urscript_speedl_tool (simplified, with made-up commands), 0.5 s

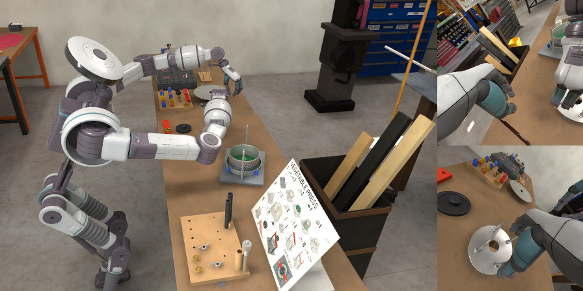R 24 1040 1876, 12 99 1, -6 0 100, 101, tips 21 -3 153, 30 118 155, 6 119 155. L 106 914 2028, 0 100 1, -89 0 46, 16, tips 21 -40 153, 30 -76 155, 6 -76 155. Base. Camera 1107, 1 54 84, 100 -3 0

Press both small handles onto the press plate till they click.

right: speedl(in_tool([-0.009, 0.002, -0.060, 0.00, 0.00, 0.00]), a=5)
right: rq_move(34)
right: set_thumb([0.000, 0.000, 0.000])
right: set_index([0.000, 0.000, 0.000])
right: set_middle([0.000, 0.000, 0.000])
left: speedl(in_tool([0.000, 0.000, 0.000, 0.00, 0.00, 0.00]), a=5)
left: rq_move(221)
left: set_thumb([0.000, 0.000, 0.000])
left: set_index([0.000, 0.000, 0.000])
left: set_middle([0.000, 0.000, 0.000])
set_base([0.000, 0.000, 0.000])
